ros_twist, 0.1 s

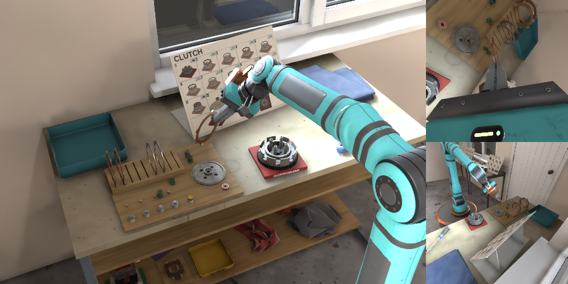R 683 -102 221, 55 37 -75, 48 60 64, 2. Camera -161 671 1103, 57 -50 -65, -68 -73 -2

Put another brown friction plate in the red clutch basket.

twist: {linear: {x: -0.166, y: -0.221, z: -0.064}, angular: {x: 0.54, y: -0.52, z: -0.39}}
gripper: {position: 0.000}
